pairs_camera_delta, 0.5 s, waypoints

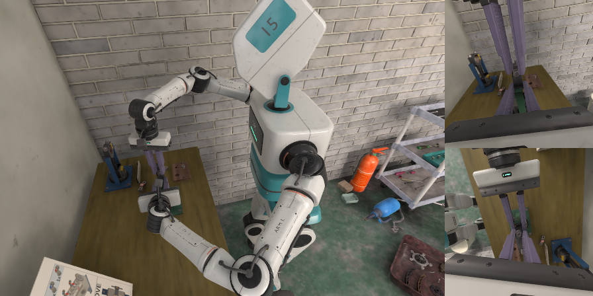R -240 84 848, 1 77 64, -100 -4 6, 19. L -238 132 880, -22 -27 94, 97 -16 18, 23. Base. Camera 1648, -2 -79 -61

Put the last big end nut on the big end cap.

R: position x=-1 y=-6 z=-4 rotation rx=-0.1 ry=+0.1 rz=+0.1 grip=+3 | L: position x=-1 y=+0 z=+1 rotation rx=-0.2 ry=-0.2 rz=-0.8 grip=-23 | base forward=+0 left=+0 turn_left=+0.0
